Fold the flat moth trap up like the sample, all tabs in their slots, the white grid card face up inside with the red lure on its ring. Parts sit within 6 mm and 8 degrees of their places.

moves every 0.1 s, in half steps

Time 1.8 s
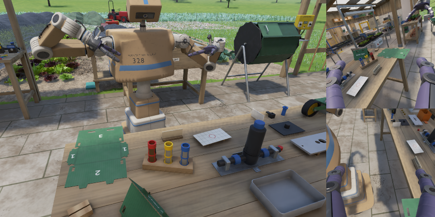C528 R440552494582557512515499401126t500426646i500574647e341545506 L552555529436507424427524564126t500575646i500426647e588592617

R499498502 L499498502
B502500497
B508499489
R499498502 B516498479
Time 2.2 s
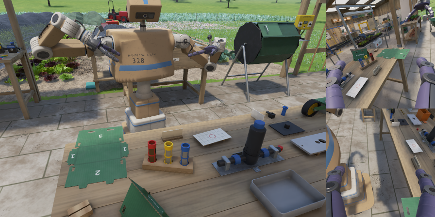C528 R439552493582557510513499401126t500426646i500574647e341546506 L551555525434507425428524565126t500575646i500426647e589591614

B524497467
B532495457
B538494449
B544493441
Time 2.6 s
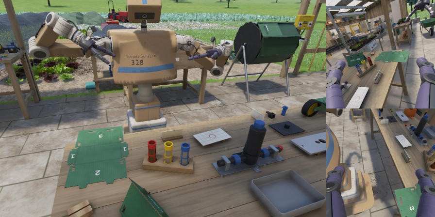C528 R432552483582557500500499400126t500426646i500574647e336546509 L547555501425507434437524574126t500575646i500426647e595591587

B547493436
B550492432
B551491431
B552491430
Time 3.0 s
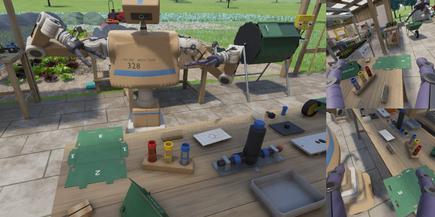C528 R419552471581557484481499402126t500426646i500574647e329546514 L535555466414507449452523585126t500575646i500426647e599591543

B551491431
B548492434
B544493441
B538494449
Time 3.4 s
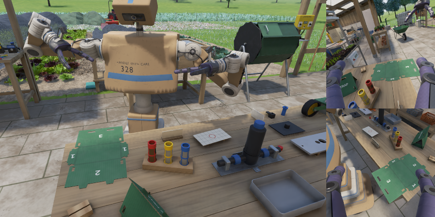C528 R404552461577557470464499407126t500426646i500574647e324545521 L518555436406507466468523592126t500575646i500426647e594591499

B531495458
B524497467
B516498479
B508499489
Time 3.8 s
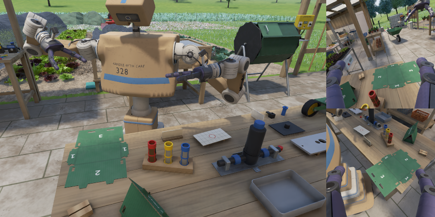C528 R396552458574557463456499410126t500426646i500574647e322545526 L508555423404507474476524594126t500575646i500426647e588592476

hold
hold
hold
hold
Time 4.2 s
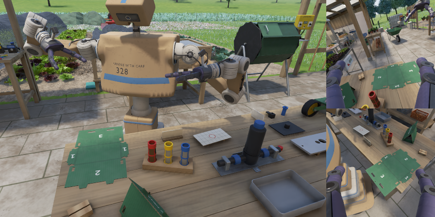C528 R396552459574557463456499410126t500426646i500574647e322545525 L508555423404507474476524594126t500575646i500426647e587592475

L500498500
R501490503e500496496 L501490503e504488505
R500474504e499482493 L500474504e510468510
R500458504e500470488 L501456503e512450511
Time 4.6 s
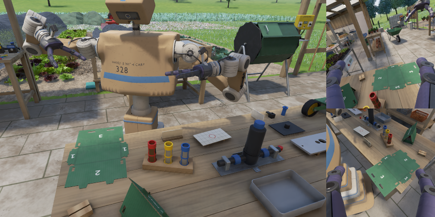C528 R396549459574557463456499410126t500426646i500574647e322544525 L508552423404507474476524594126t500575646i500426647e588589476

R501446503e500464479 L501446503e513440509
R502444501e499464472 L501444503e513438505
R501448503e501464478 L501450503e511444506
R501458503e501462494 L502458501e505452507
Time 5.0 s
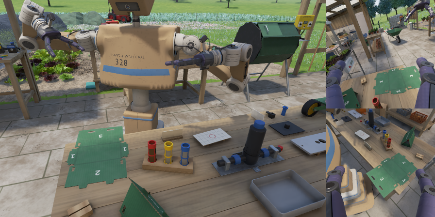C528 R396538459574557463456499410126t500426646i500574647e322536521 L508541423404507474476523594126t500575646i500426647e591576477

R501474503e500462512 L502472501e502464513
Le501480510
hold
hold
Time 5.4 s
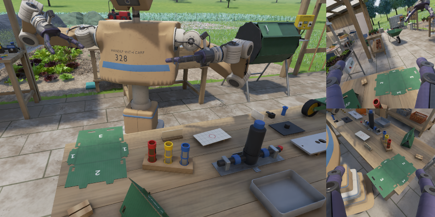C528 R396537458574557463456499410126t500426646i500574647e322531523 L508539423404507474476523594126t500575646i500426647e591572479

hold
hold
hold
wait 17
R502502492506504494500t500510500i500490500 L496498498475500495500t500489500i500511500
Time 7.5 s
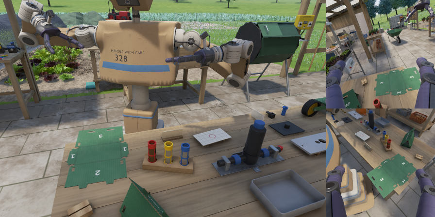C528 R396536458574557463456499410126t500426646i500573647e322531523 L508539423404507474476525594126t500574646i500426647e591572479

R503508481511508488500t500512500i500488500 L494500494448500492500t500488500i500512500
R506514469518510480500t500511500i500489500 L489502492430500487500t500489500i500511500
R506516464520512477500t500508499i500490499 L484504491425500484500t500493500i500511500
R508518461522514476500t500506500i500489500 L476506494420502479500t500494500i500511500
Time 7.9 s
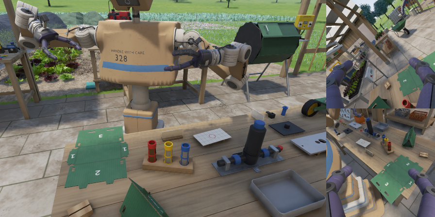C528 R398540451579550465450517415100t500441646i500557647e322535519 L505540421404503472481569570101t500560647i500442647e590574479

R509520459523516479500t500505500i500489500 L470508497421504477500t500495500i500511500
R509520459525516479500t500506500i500488500 L464512499422506476500t500494500i500511500
R509522459525516479500t500507500i500491499 L459514500424508472500t500493499i500509498
R510522460527516480500t500508500i500496500 L454516504425510470500t500492500i500504500
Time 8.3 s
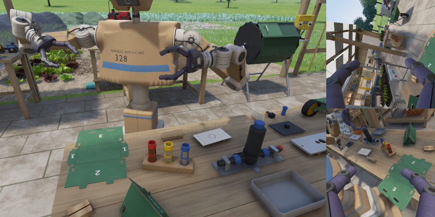C528 R400545442582545465446540426080t500448646i500545646e323541513 L497543420404506474500597523080t500551646i500455646e588574475

R510522460528516481500t500508500i500497499 L450520507425512470500t500492500i500503499
R509522459528516483500t500501500i500494499 L446530507428516469500t500499500i500506499
R509524459528516486500t500508500i500478496 L443540508426518468500t500492500i500522496
R510526460530518487500t500502500i500500499 L442548509426520468500t500498500i500500499
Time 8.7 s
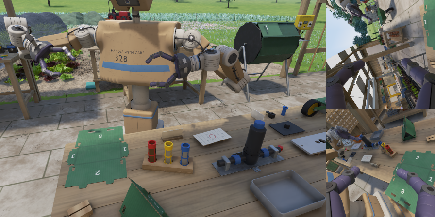C528 R401550433583543465445561443060t500456646i500533644e325546505 L485551421403515480521593470060t500544646i500467644e585572467

R512526461530518487500t500503499i500506500 L441550511426522468500t500497498i500494500e460508453
R511530463528518490500t500500498 L443550512429524468500i500489501e455508450
R510534465527518492500 L443550512429526468500t500500499
R510540465529518493500 L442552509429528468500
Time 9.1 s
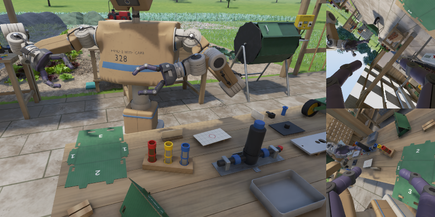C528 R404557425582544464444575464069t500457645i500542645e328550497 L473562423405528486529560426069t500543645i500458645e577574457

R509540466528518495500 L446550507432530470500
R511540467527518497500 L447552505430534470500
R510542469526518498500 L450552504431534471500
R510544469528520499500 L449552502432536470500
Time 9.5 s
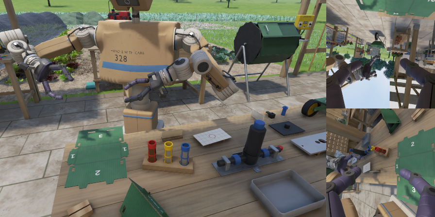C528 R405567418579549463443581487069t500457644i500543645e332553491 L462574424410542491516512402070t500544645i500457645e566574449

R510542469527520501500 L452550501432536470500e453480456
R510542469526522503500 L454552497434538471500e456476460
R509544471527522506500e517494468 L457552495436540472500
R509544471526524507500e517490468 L459550491434542471500
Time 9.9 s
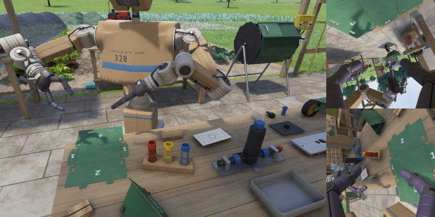C528 R407576411572558462441580512069t500457644i500543645e336553485 L452585422418556492486467407070t500544645i500457645e556570440

R506544472526524507500e518486467 L462550490436542472500
R506546472525526509500e521488466 L462554486437544470500
R506544473523526513500e524490465 L464556482438544471500
R505544475521528516500 L463560480438546471500
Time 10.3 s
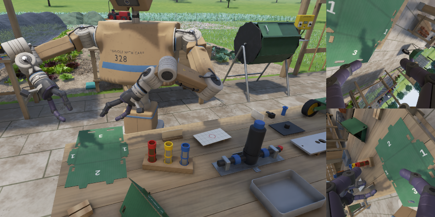C528 R407587405561570461440572536069t500457644i500543645e340551478 L444598419428569489450438440070t500544645i500457645e545568435

R502542476519528515500 L466562479439546469500
R500544479515524515500 L470560479442546468500
R496548482511520513500 L475554479442548468500
R495550484507518513500 L478548479443548466500
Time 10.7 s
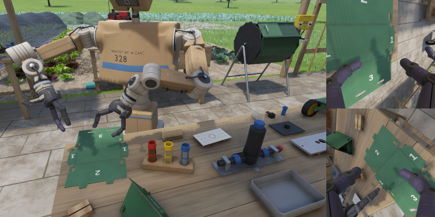C528 R406597400547579460441562553069t500457644i500543645e345551472 L438611414440578482423438488070t500544645i500457645e534565433

R495552484506516510500 L479544480443550466500
R494550485503510506500 L484538484446550466500
R493552487 L490532490445550463500
R492550489499502502500 L495524497446548461500
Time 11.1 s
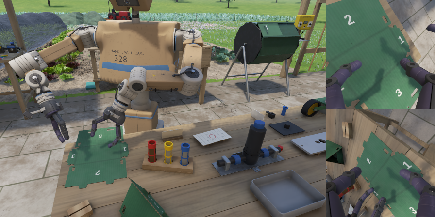C528 R405609396542581460442558557069t500457644i500543645e349555471 L435619410453583470414465538070t500544645i500457645e524561431

R493546492 L498518504449548460500
R497538496 L500514504456542464500
R502526501 L501510503465534472500
R503512504 L504504502481518485500
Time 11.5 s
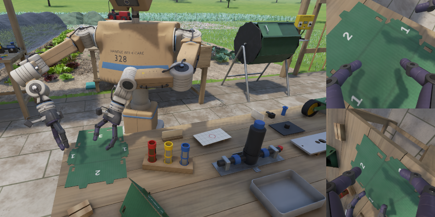C528 R404616395542581459442558557069t500457644i500543645e350559471 L435622410462582458425499566070t500544645i500457645e516556431

hold
L504498502498500499500
L501498503500500500500
hold
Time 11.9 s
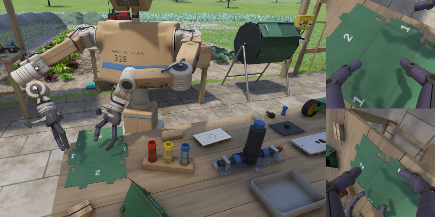C528 R404616395541581459442558557069t500457644i500543645e350559472 L435623410462582457425500567070t500544645i500457645e515556431

hold
hold
R504496502 L504496502
R505494503 L504494505
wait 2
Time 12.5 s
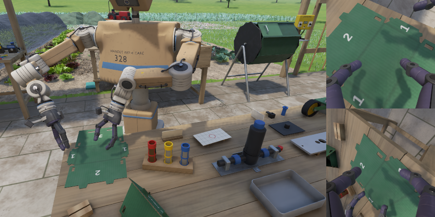C528 R404616396541581459442558557069t500457644i500543645e350559472 L435622410462582457425500567070t500544645i500457645e515556431

hold
R501512503 L502512501
R501528503 L502528501
R501540503 L502536501
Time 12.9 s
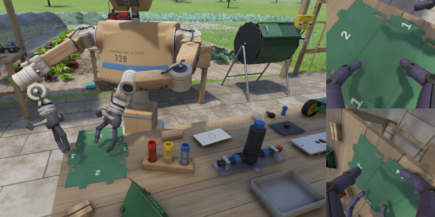C528 R404620396541581459442558557069t500457644i500543645e350560472 L435626410462582457425500567070t500544645i500457645e515557432

R502536501 L502534501
R502528501499500502500 L504528500
R503518504 L504522502
R504510505 L504516502
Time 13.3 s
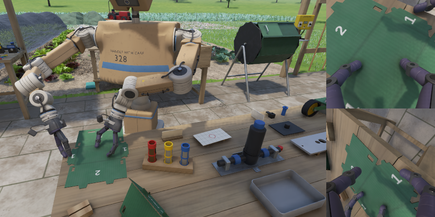C528 R404626396541582459442558557069t500457644i500543645e351563473 L435631410462582457425500566070t500543645i500457645e516560433

R508502502 L504516502
R512500502 L504516502
R516498504 Li500501501
R514492503
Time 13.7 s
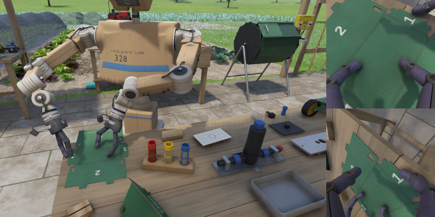C528 R405626396540582459442558557069t500457644i500543645e352564472 L435631410461581457425500567070t500543644i500456644e516560433

R513484505i500501501 Li500501502
R513476505 Lt500501501
R511472504500500496500
R499484502i500496500 Lt500501501i500501502
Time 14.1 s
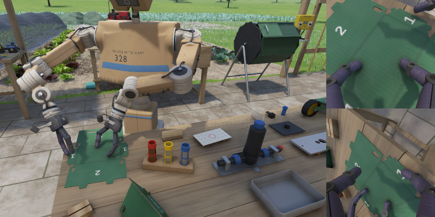C528 R407622396541581459442558557071t500457644i500545646e351562472 L435631410461581456425500566070t500543645i500457645e516560433

R483500498500500500500
R486516497502500501500 Li500501502
R496522500
R510516503
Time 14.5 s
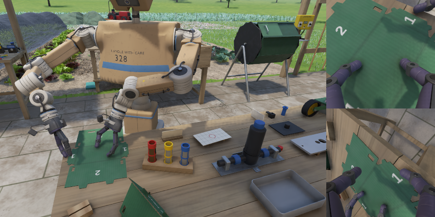C528 R404626396541582460442558557069t500457644i500543646e351563472 L435631410461581456425500566070t500543645i500457645e516560433

R518502505
R516492504498500499500i500501500
R515484506
R520476509496500495500
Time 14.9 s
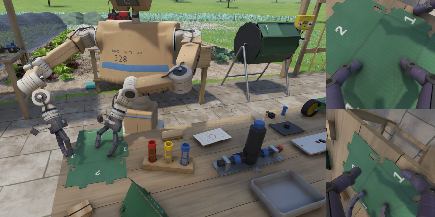C528 R406624396541581458442558557073t500457644i500547645e352563472 L435631410462581456425500566070t500543645i500457645e516560433

R525470509495500493500 Lt500501501
R533474511i500494500
R532480508
R532488508i500499500
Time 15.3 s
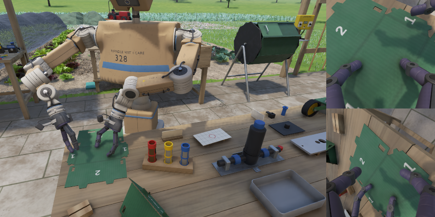C528 R412620398543579457443561555069t500457644i500543645e351563473 L435631410461581456425500566070t500543645i500457645e516560433

R530494507 Lt500502500
R530502507
R527510508
R521514507 Lt500501500
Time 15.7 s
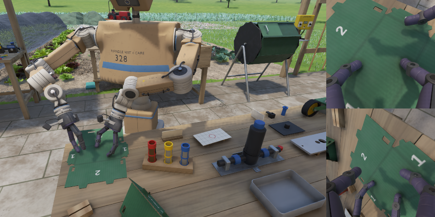C528 R417621399543579457444561556069t500457644i500543645e353565472 L435631410462581456425500566070t500544645i500457645e516560433

R518516505
R514516503
R510514503
hold
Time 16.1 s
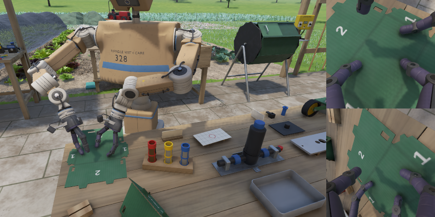C528 R420625400543579457444561556069t500457644i500543645e355567472 L435631410462581456425501566070t500544644i500457645e516560433

Lt500501501
R496488500 Li500500502
R489480499
R481474497
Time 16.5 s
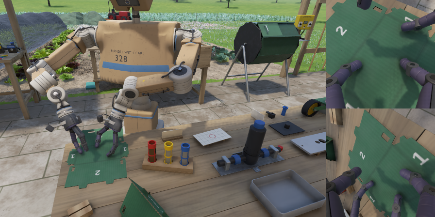C528 R418623399543579457444561555069t500457644i500543645e354566472 L435631410462581456425501566070t500544645i500457645e516560433

R475474495 L502512501
R465474492 L502508501i500500501
R461478492 L504502502
R473484494 L505482503504494505500i500499501
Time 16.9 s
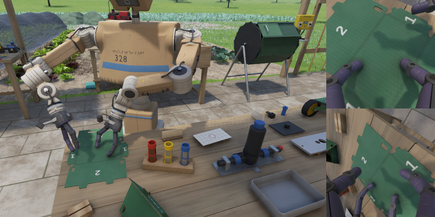C528 R411618397543579457444561556069t500457644i500543645e351563472 L435631410462582457425500566070t500544645i500458646e515560433

R491492500 L510460503507484508500
L520442502513466518500t500499500i500499500
R504494505 L529440502518452526500i500500499
R514482508496494507500 L533450502522444530500e523516504
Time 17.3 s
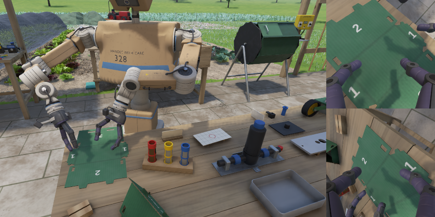C528 R411618397543579457443561555069t500457644i500543645e350562473 L439620410462581455412483544071t500544645i500457646e519559432

R524470511492486514500 L533462502522442530500e515518506
R530484516487474527500 L536474501523440529500e513500498
R531506519482466538500 L536478501521440528500e512476486
R531520522478460545500 L536482501522440530500e510460485
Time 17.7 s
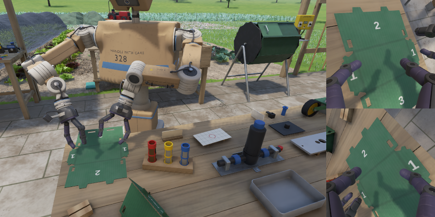C528 R416616400535583456423552536069t500457644i500543645e353559469 L446615410464580452408460501070t500544645i500457646e522559431

R532524525478460545500 L535486503522440530500e514458483
R534526525478458545500 L538490502522440530500e513458484
R534524525478458545500 L538494502522440530500e512458486
R534526525478460545500 L538504502523440529500e514462487
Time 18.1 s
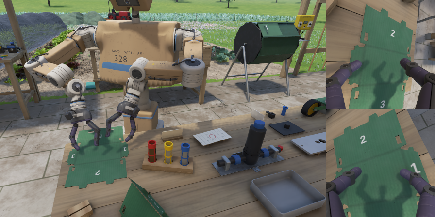C528 R422622405522584451404527503069t500457644i500543645e358560466 L453614410467580450428444459070t500544645i500457646e525551428

R533524523479462543500 L533514502523442529500e512466491
R529522523481466540500 L531526501520448527500e515480494
R522516519485472531500 L527532501515458522500e516500500
R514508512492484518500 L515522501511476513500
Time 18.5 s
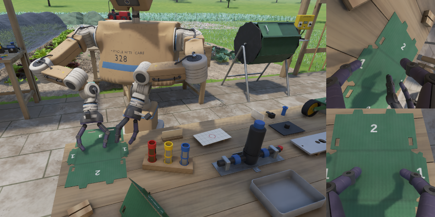C528 R427626408513582444402501479069t500457644i500543645e365561463 L459620409470581450457441431070t500544645i500457646e528547427

L505508503504490505500
hold
hold
hold
hold
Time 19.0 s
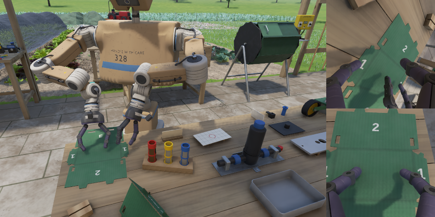C528 R427627409512582444402500479069t500457644i500543645e366561462 L459620410470581450458442430070t500544645i500457646e528548427

hold
R499498502
hold
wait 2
R502508501 L500512500
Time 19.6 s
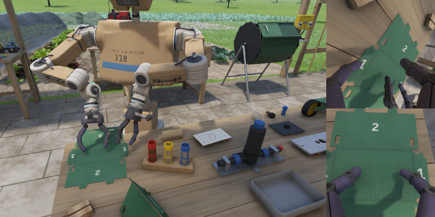C528 R427627409512582444402500479069t500457644i500543645e366561462 L459620410470581450458442430070t500544645i500457646e528548427

R503520499 L501524498
R503524499 L501526498
R502520501 L500518500502500501500
R502514501 L496510503
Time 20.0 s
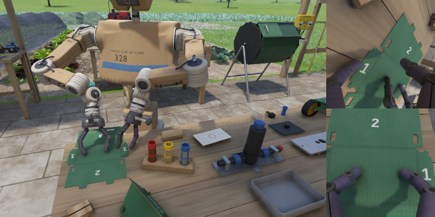C528 R427631408512582444402500479069t500457644i500543645e366563463 L459625409470581450459442430070t500544645i500457646e529551428

R501514503 L495502502
Rt500499501
Ri500499501
hold
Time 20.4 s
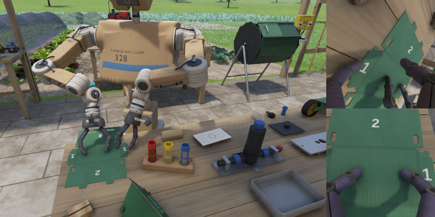C528 R427631408512581443402500479069t500458644i500544644e366563463 L458626409470582451458442430069t500544645i500458645e529551428

Rt500498501 Li500498500
L498498499
L496498500
Ri500499502 L491498500
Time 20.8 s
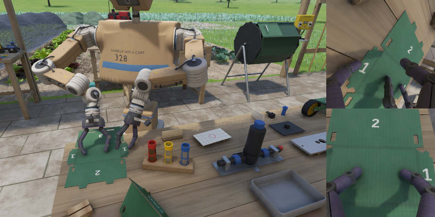C528 R427631408512581443402500479069t500457645i500544645e365563463 L458626409471582451458443430070t500544645i500457645e529551428

Rt500497501 L491498500
Ri500498502 L488498500i500499501
L488494500499500502500
L490486501
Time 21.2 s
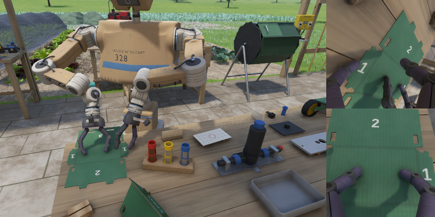C528 R427631408512581443402500479069t500457645i500543645e366563463 L457625408471582451457443430074t500544645i500454645e527551428

L489478503498500504500i500502501
L489472503i500504500
Rt500497500 L490478501498498504500i500506500
L492488502i500508500
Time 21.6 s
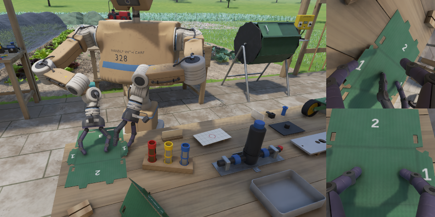C528 R427631408512581443402500479069t500457645i500543645e366563463 L456622408471581450457442431076t500544645i500451646e526549427

Rt500496500 Li500509500
Li500510500
L495496502i500511500
Li500512499
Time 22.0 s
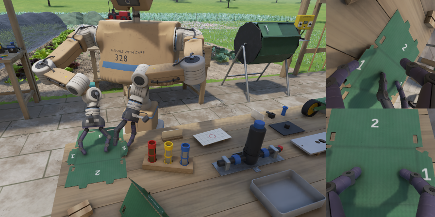C528 R427631408512581443402499479069t500457644i500543645e366563463 L456621408471582450457442431074t500544645i500453645e526549427

hold
Li500512499
Li500512500
hold
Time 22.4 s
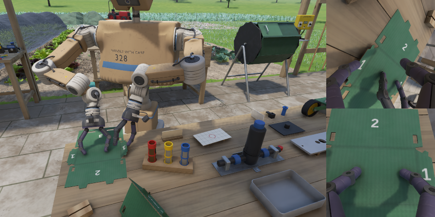C528 R427631408512581443402499479069t500457644i500543645e366563463 L456621409471582450457442430072t500544645i500455645e526549427

Rt500496501 Li500512500
Ri500500501
L504502500i500512500
L517508502499498502500i500512500
